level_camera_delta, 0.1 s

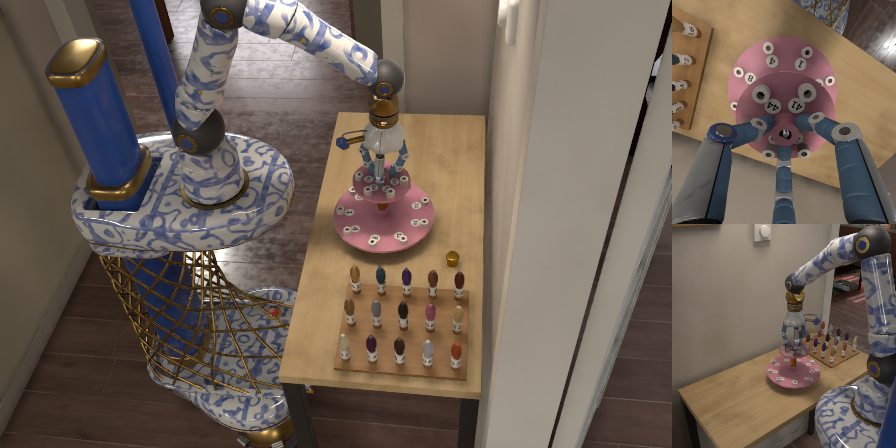R 8 1082 1160, -6 100 1, 20 0 98, 27, tips 0 -20 147, 20 11 146, -18 10 147. Base. Camera 2070, -6 73 68, 100 9 0

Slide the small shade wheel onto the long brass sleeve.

R500511500501500506486t500501499i499499499m501499499 B500500500
